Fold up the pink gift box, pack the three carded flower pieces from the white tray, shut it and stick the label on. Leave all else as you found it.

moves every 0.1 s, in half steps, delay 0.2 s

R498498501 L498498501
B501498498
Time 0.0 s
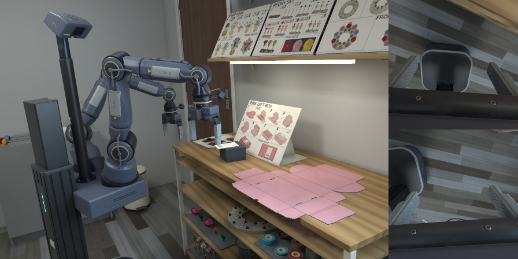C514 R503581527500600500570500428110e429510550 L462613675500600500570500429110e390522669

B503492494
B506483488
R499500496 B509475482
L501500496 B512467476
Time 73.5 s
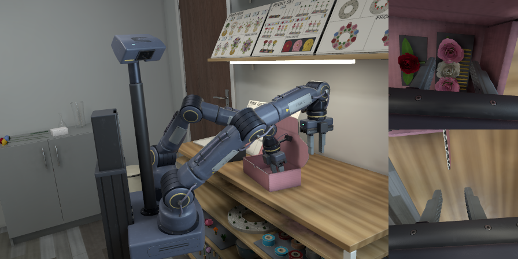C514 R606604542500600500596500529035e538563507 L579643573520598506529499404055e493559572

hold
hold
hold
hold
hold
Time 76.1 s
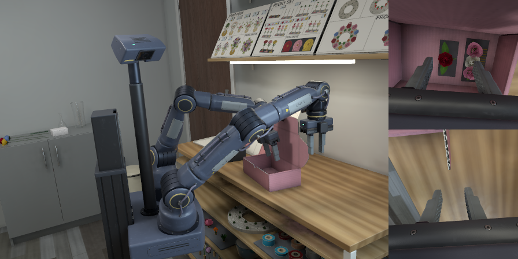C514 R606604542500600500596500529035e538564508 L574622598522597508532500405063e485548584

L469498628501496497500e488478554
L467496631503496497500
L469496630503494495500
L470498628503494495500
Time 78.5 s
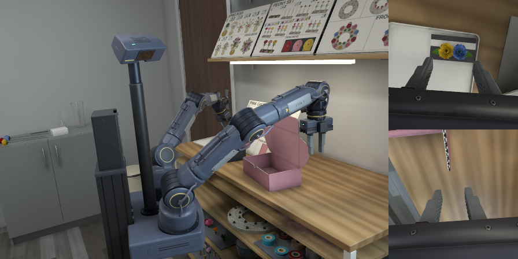C514 R606604542500600500596500529035e538564507 L544627749534591521554499416063e494566664

hold
hold
L499496496
L498496494
hold
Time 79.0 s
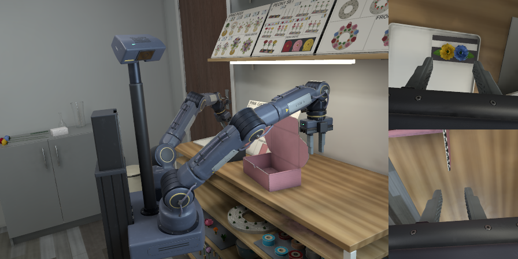C514 R606604542500600500596500529035e538564507 L544627749535591522554499416063e494565664

hold
hold
L499498498500500500514
hold
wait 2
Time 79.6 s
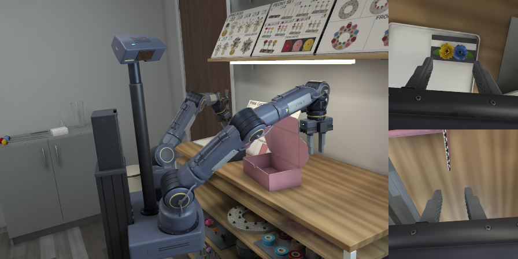C514 R606604542500600500596500529035e538564507 L544627749535591522555499416068e494565663

hold
hold
L504512501
L513538508
L521556512500502500500
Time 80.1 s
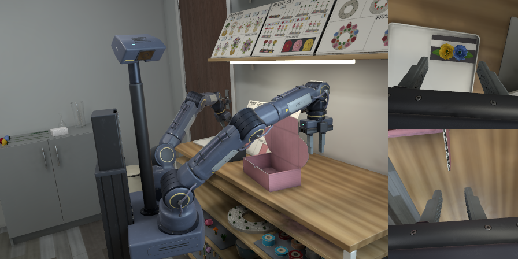C514 R606604542500600500596500529035e538564507 L544628749535591522555499416077e495566664

L523560513
L518550511
L513534506
L505518503
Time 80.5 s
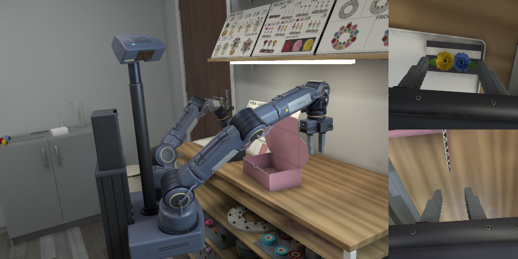C514 R606604542500600500596500529035e538564507 L549641752535591521554499416077e498573668

L502506499
hold
hold
hold
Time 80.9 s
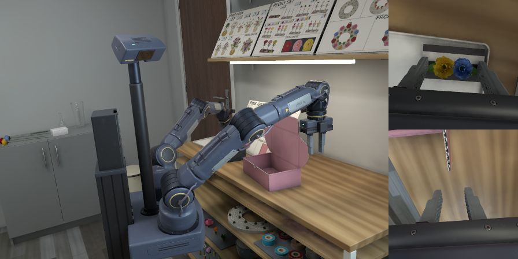C514 R606604542500600500596500529035e538564507 L550643752535591521554499416077e499575669

L499496498500500500482
hold
L497498499
hold
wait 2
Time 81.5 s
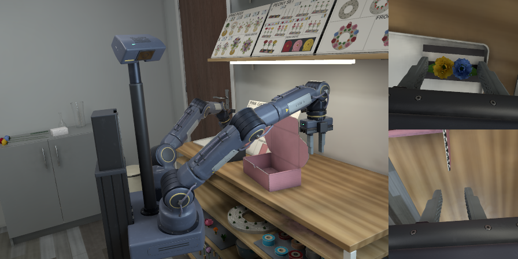C514 R606604542500600500596500529035e538564507 L550643752535591521554499416064e499575669

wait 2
L499468496
L494440489502502499500
L485426467502510499500
L472430442500518500500
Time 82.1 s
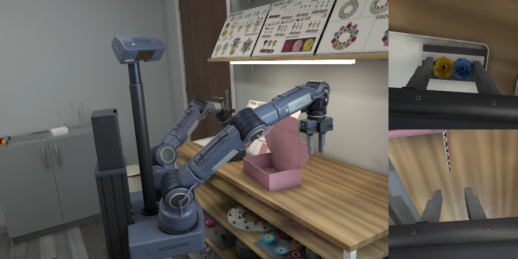C514 R606604542500600500596500529035e538564507 L550637752535591522553500415062e498572667

L459438413500524500500e459414440
L450454392499530503500
L451460377498536501500
L459466377498538501500
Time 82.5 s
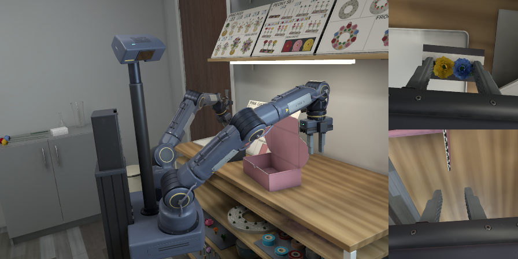C514 R606604542500600500596500529035e538564507 L543626738538591517541500409062e488554655

L478474370501542502500
L499482363499546503500
L521490365498550501500
L533496369500550500500
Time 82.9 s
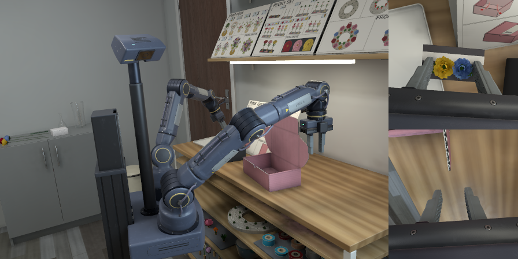C514 R606604542500600500596500529035e538564508 L537619711541591506513501401062e469542644

L540500371500548500500e484490482
L541500369498550501500e496492482
L542498366498550501500
L540498373500548500500
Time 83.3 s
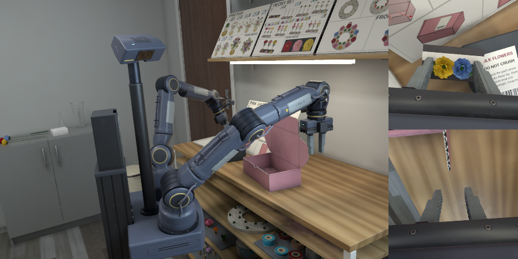C514 R606604542500600500596500529035e538564508 L545619679539591488471500404062e463539640

L540500371500550500500
L539500369500550500500
L538500374500548500500
L538500372499548498500
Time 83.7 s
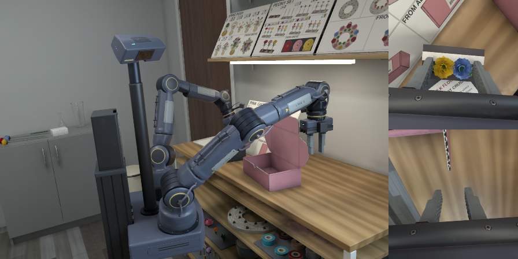C514 R606604542500600500596500529035e538563507 L554619651532591475439500421062e466539638

L540500371499550498500e551506470
L538500372500550500500e558508464
L537500376500546500500e560512465
L533504384497544499500e560516465
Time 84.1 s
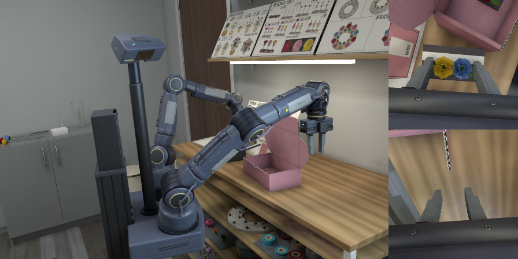C514 R606604542500600500596500529035e538564507 L561619627523591467417500445062e476540632

L523526417497532499500e553516474
L512552454500518500500
L503568484
L499572496
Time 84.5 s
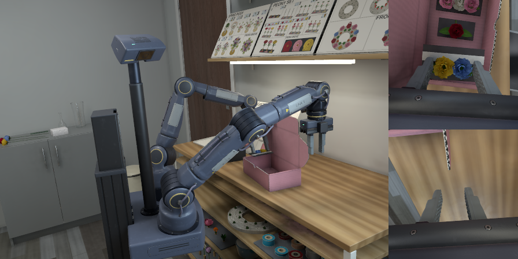C514 R606604542500600500596500529035e538563507 L567625605512591461404500471062e487543626

L499562503499500498500
L499550503
L499536503
L498522501
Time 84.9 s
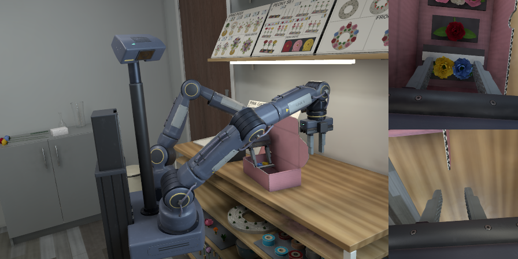C514 R606604542500600500596500529035e538563507 L568639605512591461404500471062e493546627

L498510501
hold
hold
hold
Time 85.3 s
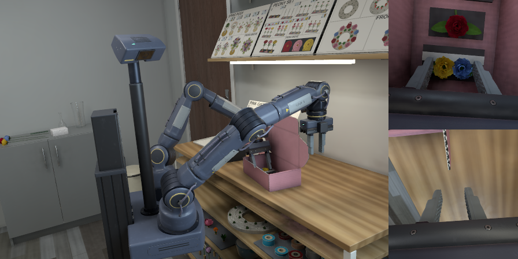C514 R606604542500600500596500529035e538563507 L568643605512591461404500471062e494547627

hold
L496498501
L497500503
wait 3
L497498499500500500510
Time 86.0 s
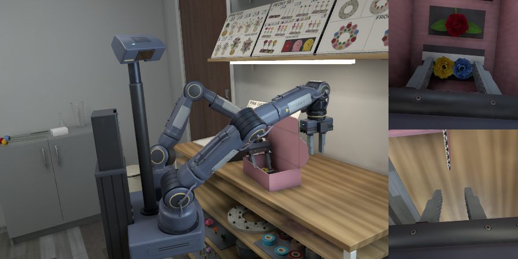C514 R606604542500600500596500529035e538563507 L568643605512591461404500471062e494547627

L497498499500500500508
hold
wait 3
L498480501
L498448501
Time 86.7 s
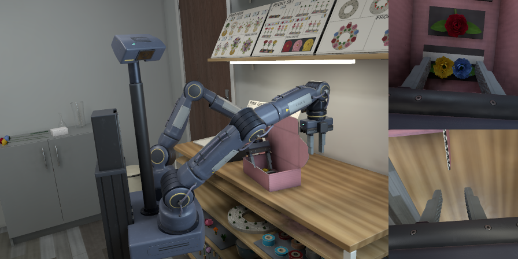C514 R606604542500600500596500529035e538563507 L567643605512591461404500471070e494547627

L499416503
L497396503e463480495
L484396528509500503500e460480494
L462412571524500509500e457482497
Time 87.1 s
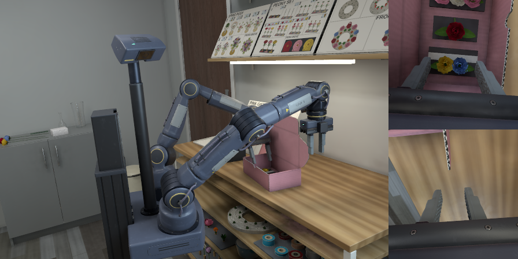C514 R606604542500600500596500529035e538563507 L567627605512591461404501471070e487543627

L453428606536500513500
L452436623543500515500
L484446623540500514500
L534458615531500511500
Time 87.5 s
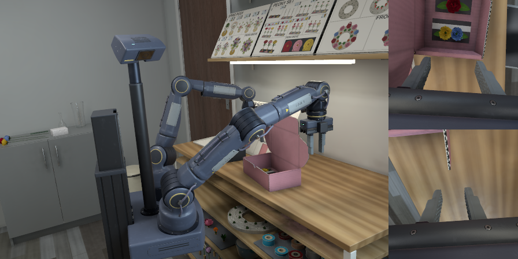C514 R606604542500600500596500529035e538564507 L559610625505599484404500471070e479540627

L569474593519500506500
L576490559509500503500
L556500530
L525502511
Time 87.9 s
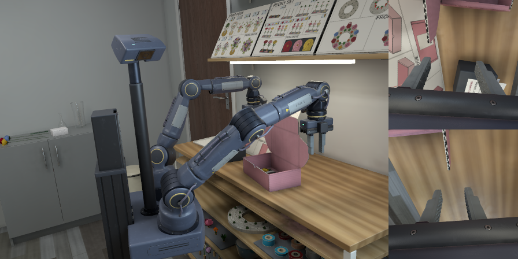C514 R606604542500600500596500529035e538564507 L571603645500600499404499471070e494547627

hold
L500500500
hold
R495500510500500500495 L501500491500500500461
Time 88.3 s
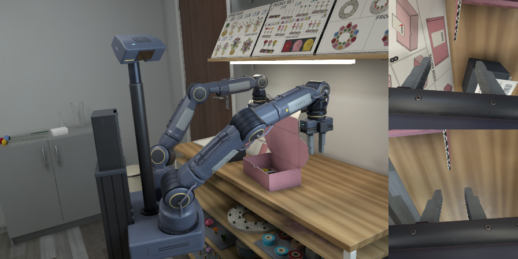C514 R606604542500600500596500529035e538563507 L574604646500600499404500471070e498550627

R489498525 L504500473
R485498539 L510500459
R483498545500498500500 L512498454
R483500545 L512498454e515506474
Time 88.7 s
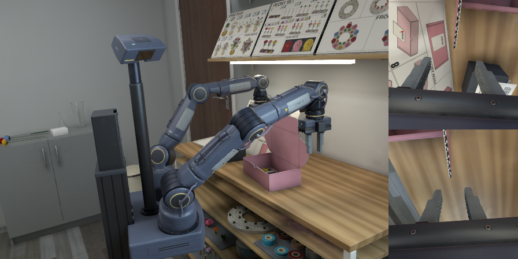C514 R604604548500600500596500529030e538563509 L576604640500600500404499471050e499550625

R486500540 L510500459
R489498531e509508516 L506498468
L502498487
R496498501
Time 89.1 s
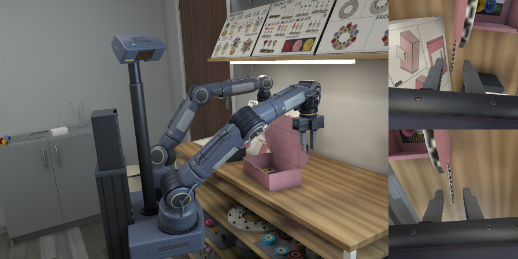C514 R602604555500600500596500530030e538563513 L578604632500600500404500471031e501550621

hold
hold
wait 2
R497498503
hold
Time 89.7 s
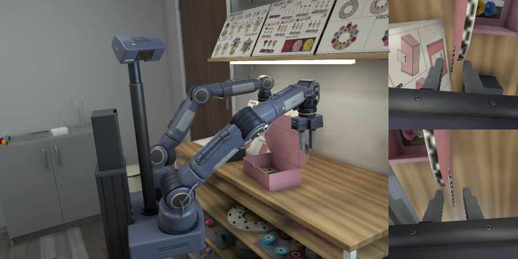C514 R602604555500600500596500530030e538563513 L578604632500600499404499471031e501551621

hold
hold
R497500499500500500470 L497498499500500500470
hold
hold
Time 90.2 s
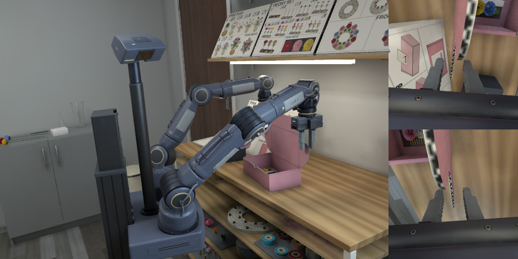C514 R602604556500600500596500530030e538564513 L578604632500600499404499471031e501551621

L498500501
hold
hold
hold
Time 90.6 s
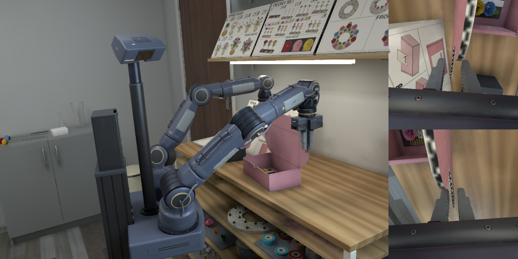C514 R602604555499600500596500530003e538564513 L578604632500600499404499471011e501551621

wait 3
R498498501500500500505 L497498499500500500505
Le500504519
Le499504534
Le499504536
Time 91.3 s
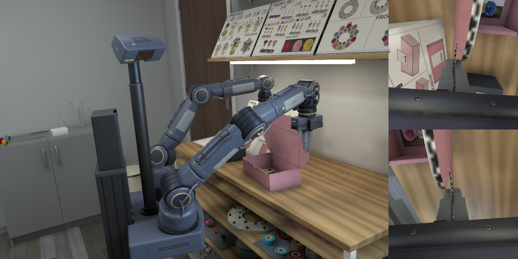C514 R602604555499600500596501530002e539564513 L578604632499600499404499471002e501551622

Le500506532
Le502508531
Le502510533
Le504510532
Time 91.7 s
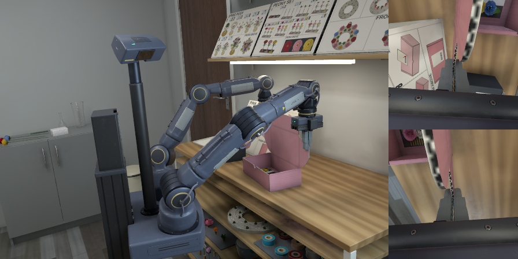C514 R602604556499600500596501530002e539564513 L578604632499600500404499471002e500551629

Le504512530
Le506514530
R491498499500514500500 L492500496499486498500
R482498497500538500500 L485500492499464498500
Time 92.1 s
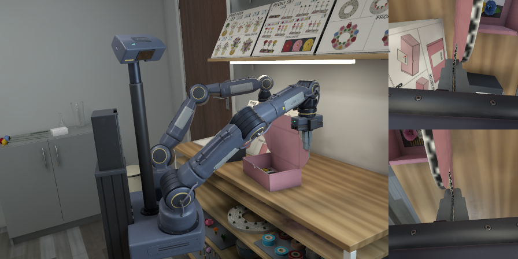C514 R602604556499600500596501530002e539564513 L578604632499600500404499471002e500553636

R474498498501554497500 L477498487499446498500
R470500499501560497500 L475500483499440498500
R467500502501562497500 L475500481499436496500
R468500504503564495500 L475500477498436494500
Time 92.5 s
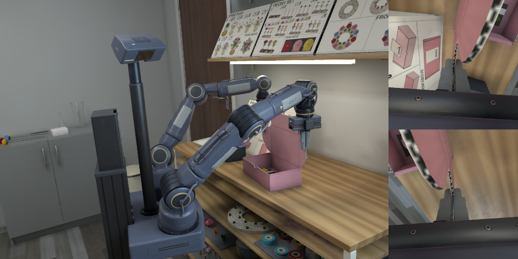C514 R598604555501600500600499501002e534559510 L575604631500600500417501445002e495550636

R466500507504564494500 L477502474499436492500
R465502509506564492500 L478504471499436490500
R466504511508560491500 L480504471498438486500
R466506513511560488500 L480506471497438484500
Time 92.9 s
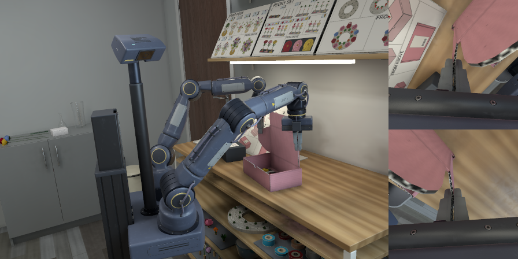C514 R592604556505600502589496455002e526553506 L570604626505600502451504413002e488545634

R467508515513560487500 L482508470496438480500
R468510517516560484500 L482510470495440478500
R470512516518558484500 L484512470494442475500
R471514516522556482500 L486514469493444471500
